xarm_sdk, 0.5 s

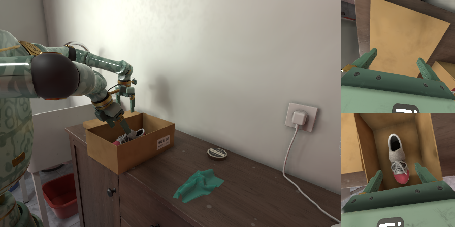R 432 178 120, 32 35 -88, 75 -66 1, 88. L 390 536 87, 0 -1 -100, 73 -69 1, 110. Camera 603 -605 450, 3 95 -32, 100 -2 3
right.set_servo_cartesian([432.0, 178.3, 120.2, 179.4, -28.4, 48.8])
right.set_gripper_position(676)
left.set_servo_cartesian([390.1, 536.4, 86.7, 179.7, 0.2, 46.6])
left.set_gripper_position(850)

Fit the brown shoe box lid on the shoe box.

right.set_servo_cartesian([424.8, 170.8, 140.6, 179.4, -28.0, 48.9])
left.set_servo_cartesian([397.3, 544.1, 56.5, 179.8, 0.1, 45.5])
